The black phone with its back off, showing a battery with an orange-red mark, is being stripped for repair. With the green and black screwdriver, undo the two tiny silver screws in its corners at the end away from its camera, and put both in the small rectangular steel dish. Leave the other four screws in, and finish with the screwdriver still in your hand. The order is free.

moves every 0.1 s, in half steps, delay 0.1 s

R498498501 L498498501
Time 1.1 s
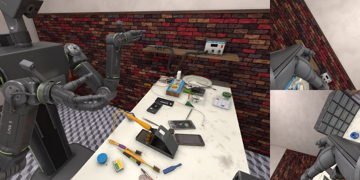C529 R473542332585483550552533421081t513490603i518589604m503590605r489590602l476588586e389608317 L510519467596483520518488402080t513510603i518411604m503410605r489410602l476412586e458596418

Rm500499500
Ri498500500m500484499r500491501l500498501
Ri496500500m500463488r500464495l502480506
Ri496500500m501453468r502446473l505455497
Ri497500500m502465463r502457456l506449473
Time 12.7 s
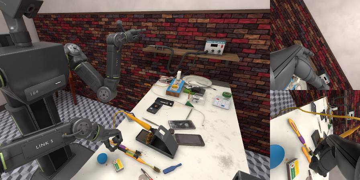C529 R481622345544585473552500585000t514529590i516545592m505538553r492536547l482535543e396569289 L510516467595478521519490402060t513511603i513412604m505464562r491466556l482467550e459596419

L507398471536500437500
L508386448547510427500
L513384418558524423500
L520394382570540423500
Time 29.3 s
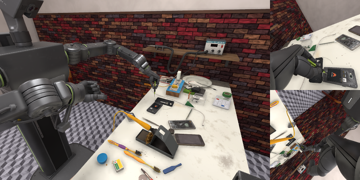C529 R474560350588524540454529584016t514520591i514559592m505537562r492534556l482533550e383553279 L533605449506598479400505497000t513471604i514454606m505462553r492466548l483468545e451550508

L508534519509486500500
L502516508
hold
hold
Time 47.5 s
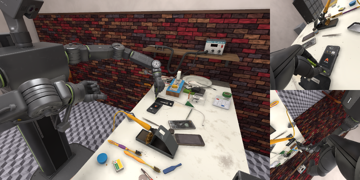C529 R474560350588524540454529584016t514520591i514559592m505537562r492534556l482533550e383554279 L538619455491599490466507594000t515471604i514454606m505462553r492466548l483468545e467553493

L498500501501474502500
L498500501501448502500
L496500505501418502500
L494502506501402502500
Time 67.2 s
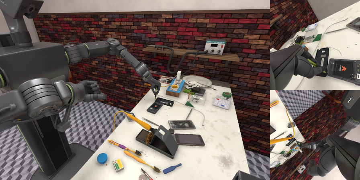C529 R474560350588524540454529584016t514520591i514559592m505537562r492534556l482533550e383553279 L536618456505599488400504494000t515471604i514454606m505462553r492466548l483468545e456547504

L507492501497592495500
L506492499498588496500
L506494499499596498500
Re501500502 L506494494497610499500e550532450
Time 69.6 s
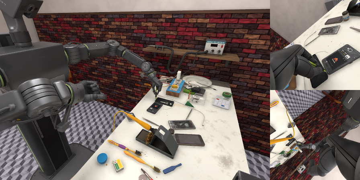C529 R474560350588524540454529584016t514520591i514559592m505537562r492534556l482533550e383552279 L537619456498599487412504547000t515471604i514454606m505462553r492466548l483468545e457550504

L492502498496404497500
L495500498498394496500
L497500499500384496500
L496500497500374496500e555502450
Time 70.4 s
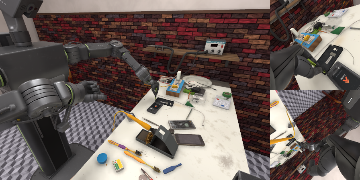C529 R474560350588524540454529584016t514520591i514559592m505537562r492534556l482533550e383552279 L536619456514599493430505429000t515471604i514455606m505462553r492466548l483468545e464549497

L496498497504430498500e557442412
L499494503
L500492504502496499500
L500488504501526502500
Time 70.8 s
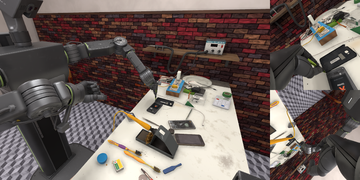C529 R474560350588524540454528584016t514520591i514559592m505537562r492534556l482533550e383552279 L536619455516599499460506408000t515471604i514455606m505462553r492466548l483468545e473542484

L500490504501568502500
L499492503500604500500e438526591
L502496504500632500500e418538606
L503496505501644497500
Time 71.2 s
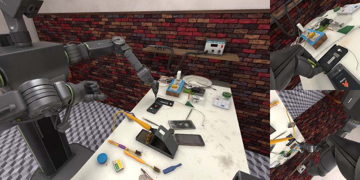C529 R474560350588524540454529584016t514520591i514559592m505537562r492534556l482533550e382552279 L536618456513599494429505430000t515471604i514454606m505462553r492466548l483468545e469542491

L505494504501640497500
L504496503500626496500
L504496500498614496500
L504496500498602496500
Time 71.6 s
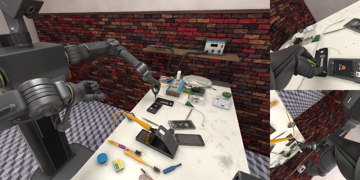C529 R474560350588524540454529584016t514520591i514559592m505537562r492534556l482533550e383553279 L537618456504599488400504499000t515471604i514454606m505462553r492466548l483468545e456547504

L506494499498594496500
L506492499498590496500
L506494499499596498500
L506494494497610499500
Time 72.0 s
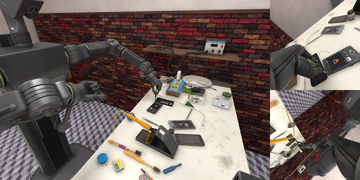C529 R474560350588524540454529584016t514520591i514559592m505537562r492534556l482533550e383553279 L537618456497599487413504550000t515471604i514454606m505462553r492466548l483468545e456548504

L503494489496612497500e557536437
L501494486494600497500e555536434
L497498490495570498500
L495502496497538499500
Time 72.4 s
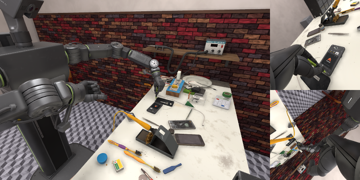C529 R474560350588524540454529584016t514520591i514559592m505537562r492534556l482533550e383552279 L538618455491599490456505590000t515471604i514454606m505462553r492466548l483468545e464552496

L497504499
L497506499
hold
L497502499
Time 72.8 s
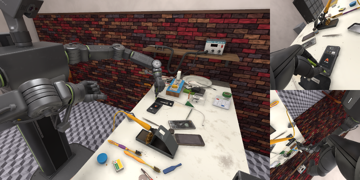C529 R474560350588524540454529584016t514520591i514559592m505537562r492534556l482533550e382552279 L538619455490599490466506594000t515471604i514454606m505462553r492466548l483468545e467554492

hold
hold
L498500501500476500500
L496500502500448500500
L496500505502416499500
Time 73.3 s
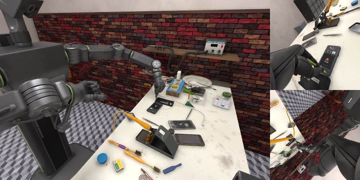C529 R474560350588524540454529584016t514520591i514559592m505537562r492534556l482533550e383552279 L538619455490599490461506592000t515471604i514455606m505462553r492466548l483468545e467554492

L492502507502398499500
L493500504499394498500
L492500502496400497500
L492500498495408496500
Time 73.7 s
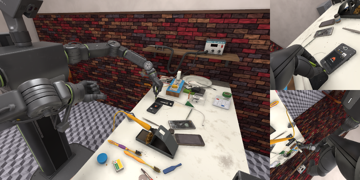C529 R474560350588524540454529584016t514520591i514559592m505537562r492534556l482533550e383552279 L538619456496599488419504558000t515471604i514455606m505462553r492466548l483468545e458550502

L492500498496408497500
L494500497498404496500
L495500498498394496500
L497500499500384496500e535498472
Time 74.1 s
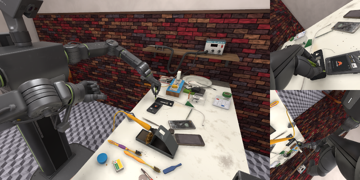C529 R474560350588524540454529584016t514520591i514559592m505537562r492534556l482533550e383552279 L536619456503599486401504509000t515471604i514455606m505462553r492466548l483468545e455549505

L496500497500372496500
L495500498500366496500
L494500497501366497500e577502415
L492502493502378499500e583476401
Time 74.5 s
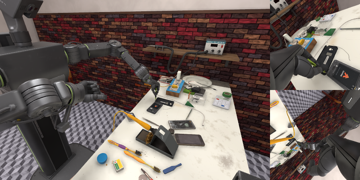C529 R474560350588524540454529584016t514520591i514559592m505537562r492534556l482533550e383552279 L536619456512599491418505443000t515471604i514455606m505462553r492466548l483468545e461549500

Re500500500 L493500495503398501500e576446393
L496496497504432500500e553442417
L499494503504468498500
L500490504504504498500
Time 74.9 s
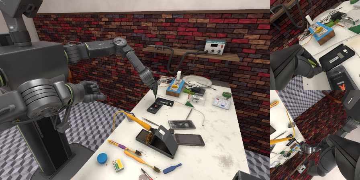C529 R474560350588524540454529584016t514520591i514559592m505537562r492534556l482533550e383552279 L536619455515599499458505409000t516471604i514454606m505462553r492466548l483468545e472544485

L500488504502536499500
L500490504500578500500
L502494504500614500500e431530596
L502496504500638500500
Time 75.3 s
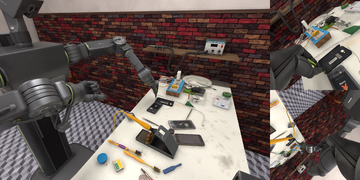C529 R474560350588524540454529584016t514520591i514559592m505537562r492534556l482533550e383552279 L536618456514599496438506421000t516471604i514454606m505462553r492466548l483468545e470542488

L503496505502644499500
L505494504501634497500
L503496501501622497500
L504496500498610496500
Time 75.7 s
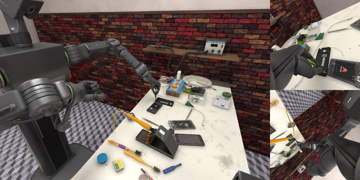C529 R474559350588524540454529584016t514520591i514559592m505537562r492534556l482533550e383553279 L537618456506599488401504487000t516471604i514454606m505462553r492466548l483468545e458547503

L504496500498600496500
L507494501498592496500
L506492499498590496500
L507494496499600498500
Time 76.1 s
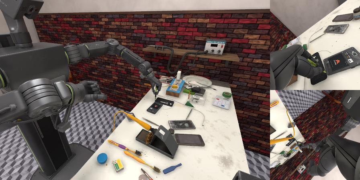C529 R474560350588524540454529584016t514520591i514559592m505537562r492534556l482533550e383553279 L537618456498599487409504542000t516471604i514454606m505462553r492466548l483468545e455548505

L505494493497614499500
L503494489495610498500e560536434
L501494488494592497500e556536436
L497500490495560498500
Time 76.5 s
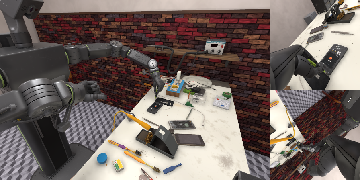C529 R474560350588524540454529584016t514520591i514559592m505537562r492534556l482533550e383553279 L538618456492599490443503582000t516471604i514454606m505462553r492466548l483468545e463550498

L495502496
L496504497
L498506501502502499500
hold
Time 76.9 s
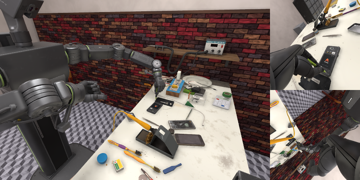C529 R474560350588524540454529584016t514520591i514559592m505537562r492534556l482533550e383552279 L538618455490599490466506594000t516471604i514454606m505462553r492466548l483468545e467554492

L497502499
hold
hold
hold
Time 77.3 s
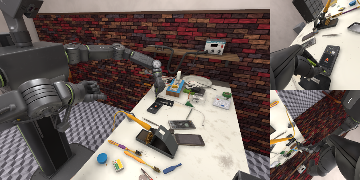C529 R474560350588524540454529584016t514520591i514559592m505537562r492534556l482533550e383552279 L538619455490599491466506594000t516471604i514454606m505462553r492466548l483468545e467554492

hold
L498500501500474500500
L497500504500448500500
L495500507500416500500
L492502507500398500500
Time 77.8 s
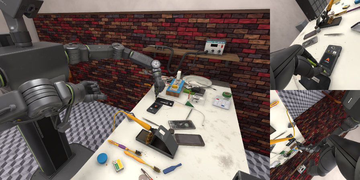C529 R474560350588524540454529584016t514520591i514559592m505537562r492534556l482533550e383552279 L538619455491599490456505590000t516471604i514455606m505462553r492466548l483468545e465553494

L491500505499394498500
L491500500496400497500
L492500498495408496500
L493502495496408497500
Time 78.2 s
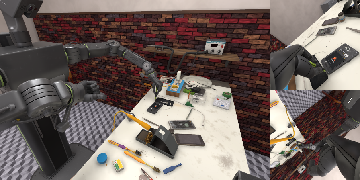C529 R474560350588524540454529584016t514520591i514559592m505537562r492534556l482533550e383553279 L537619456497599488415504552000t516471604i514454606m505462553r492466548l483468545e457550504

L492500498498404496500
L495500498498394496500
L496500500500382496500
L496500497500372496500
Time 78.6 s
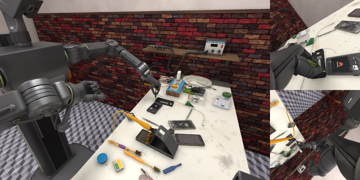C529 R474560350588524540454529584016t514520591i514559592m505537562r492534556l482533550e383553279 L536619456504599487400504502000t516471604i514454606m505462553r492466548l483468545e455549505

L494500497501368497500e571498430
L493500495501368497500
Re500502500 L492502493502378499500e582470399
Re500502500 L493500495502396499500e574446394
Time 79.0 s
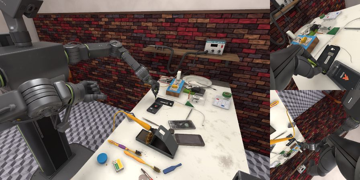C529 R474560350588524540454529584016t514520591i514559592m505537562r492534556l482533550e383552279 L536619456513599492424504436000t516471604i514455606m505462553r492466548l483468545e464549496

L495496498504432498500e555446416
L500494504504468498500
L501490506503504501500
L500488504501536502500
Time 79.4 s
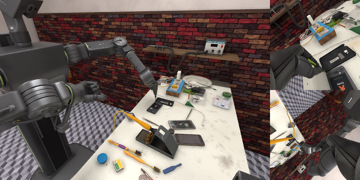C529 R474560350588524540454528584016t514520591i514559592m505537562r492534556l482533550e383553279 L536619455516599499460505409000t516471604i514454606m505462553r492466548l483468545e473542484

L499490503501578502500
Re504502503 L501494502500614500500e430532597
L502496504502638499500
L504496507501644497500
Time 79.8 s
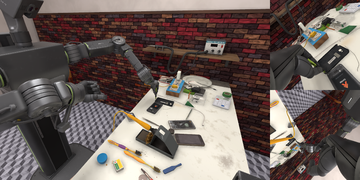C529 R474560350588524540454529584016t514520591i514559592m505537562r492534556l482533550e383552279 L536618455513599494431505427000t516471604i514454606m505462553r492466548l483468545e468543492

L506494506501634497500
L504496503499622498500
L504494500498610496500
L504494500498600496500
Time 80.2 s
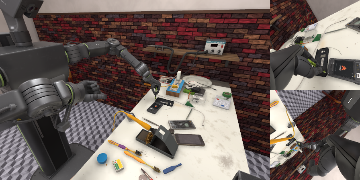C529 R474560350588524540454529584016t514520591i514559592m505537562r492534556l482533550e383553279 L537618456504599488400504495000t516471604i514454606m505462553r492466548l483468545e456547504

L507494501497592495500
Re501500502 L506494499498590496500e520514482
L507494496497600499500
L503494494497614499500
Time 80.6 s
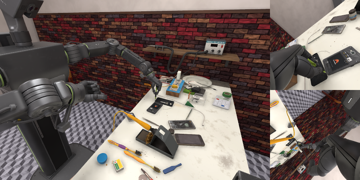C529 R474560350588524540454529584016t514520591i514559592m505537562r492534556l482533550e383553279 L537618456498599488412504548000t516471604i514454606m505462553r492466548l483468545e456548504

L503494489495610498500
L501496488494592497500
L498500492496560497500
L497502495
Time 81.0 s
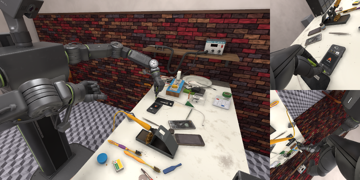C529 R474560350588524540454529584016t514520591i514559592m505537562r492534556l482533550e383553279 L538618455491599490454505589000t516471604i514454606m505462553r492466548l483468545e465552495

L496504497
L497504499
L497504499
L497502499
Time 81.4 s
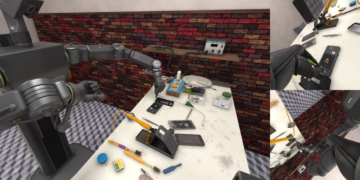C529 R474560350588524540454529584016t514520591i514559592m505537562r492534556l482533550e383553279 L538618455490599490466506594000t516471604i514454606m505462553r492466548l483468545e467554492

hold
hold
hold
hold
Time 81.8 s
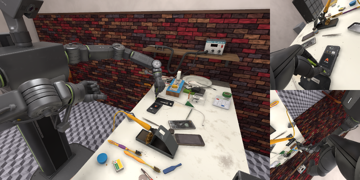C529 R474560350588524540454529584016t514520591i514559592m505537562r492534556l482533550e383553279 L538619455490599491466506594000t516471604i514455606m505462553r492466548l483468545e468554492

L496500502500474500500
L496500505500448500500
L495500507500416500500
L493502508499398498500
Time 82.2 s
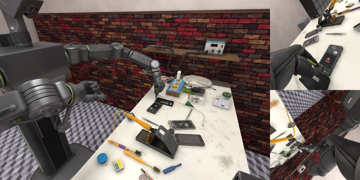C529 R474560350588524540454529584016t514520591i514559592m505537562r492534556l482533550e383553279 L538619455491599490451505587000t516471604i514454606m505462553r492466548l483468545e465553495

L494500506497394499500
L491500500496400497500
L492500498496408497500
L491500496496410497500
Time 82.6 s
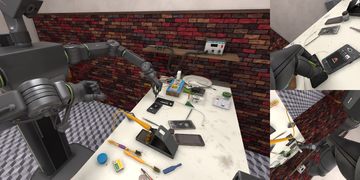C529 R474560350588524540454529584016t514520591i514559592m505537562r492534556l482533550e383553279 L537619456498599487412504547000t516471604i514455606m505462553r492466548l483468545e457550504

L492500498498406496500
L495500498498398496500
L497500499500386496500
L496500497500376496500e550500455
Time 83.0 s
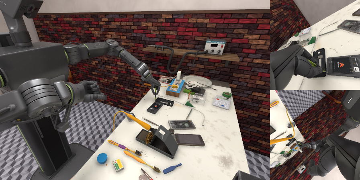C529 R474560350588524540454529584016t514520591i514559592m505537562r492534556l482533550e383553279 L536619456505599487400504495000t516471604i514455606m505462553r492466548l483468545e455549505

L494500497500368496500
L494500497501368497500
Re500502500 L492502493502382499500e578484408
Re500504500 L492502493502398499500e576452397
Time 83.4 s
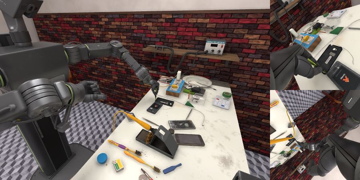C529 R474560350588524540454529584016t514520591i514559592m505537562r492534556l482533550e383552279 L536619456514599493428505431000t516471604i514455606m505462553r492466548l483468545e463550497

L495498496504426498500e557440412
L499494503504456498500
L501492506503490501500
L500488504503520501500
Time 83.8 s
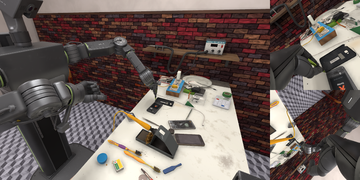C529 R474560350588524540454528584016t514520591i514559592m505537562r492534556l482533550e383553279 L536619455516599499460506408000t516471604i514454606m505462553r492466548l483468545e473543484

L500488504501558502500
L499492503500598500500e442520586
Re504500503 L502496504500628500500e418538606
L503498505501644497500
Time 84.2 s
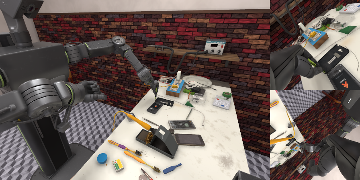C529 R474560350588524540454529584016t514520591i514559592m505537562r492534556l482533550e383553279 L536618455513599494431505427000t516471604i514454606m505462553r492466548l483468545e469542490

L504496507501640497500
L505494504501628497500
L504494503499616498500
L504494500498604496500
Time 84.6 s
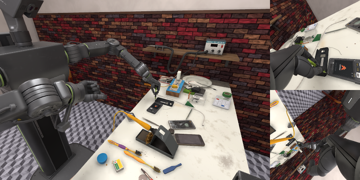C529 R474560350588524540454529584016t514520591i514559592m505537562r492534556l482533550e383553279 L536618456505599488400504495000t516471604i514454606m505462553r492466548l483468545e457547504

L507492501495594496500
L509492500497588495500
Re501500502 L508492498498590496500e526518477
L506494494499604498500e545528457
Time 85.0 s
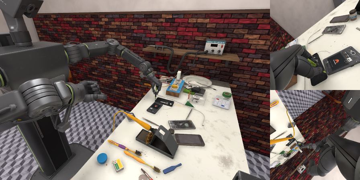C529 R474560350588524540454529584016t514520591i514559592m505537562r492534556l482533550e383553279 L537618456498599487412505547000t516471604i514454606m505462553r492466548l483468545e456548505

L502496492497614499500e554536441
L501496488495604498500
L499498489495580498500
L498500492496546497500
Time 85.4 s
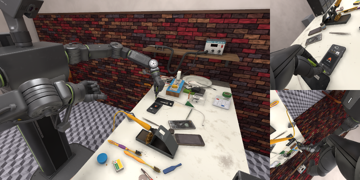C529 R474560350588524540454529584016t514520591i514559592m505537562r492534556l482533550e383553279 L538618455491599489453505588000t516471604i514454606m505462553r492466548l483468545e463552497

L496502497499522498500
L497504499
L497506499
L497504499
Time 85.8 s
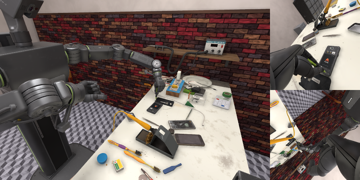C529 R474560350588524540454529584016t514520591i514559592m505537562r492534556l482533550e383553279 L538619455490599490466507594000t516471604i514454606m505462553r492466548l483468545e467555492

hold
hold
L496500502500474500500
L495500503500448500500
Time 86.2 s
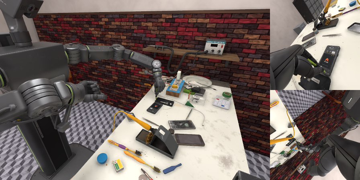C529 R474560350588524540454529584016t514520591i514559592m505537562r492534556l482533550e383553279 L538619455490599490466506594000t516471604i514455606m505462553r492466548l483468545e467555492

L494502506500416500500
L492502507500398500500
L491500505499394498500
L492500502496400497500
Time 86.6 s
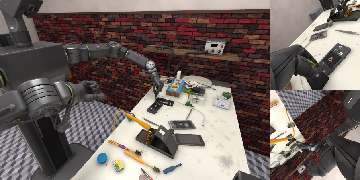C529 R474560350588524540454529584016t514520591i514559592m505537562r492534556l482533550e383553279 L538619456494599488428504569000t516471604i514455606m505462553r492466548l483468545e460552500

L492500498496408497500
L494500497496410497500
L494500497496406497500
L495500498498398496500e515498490
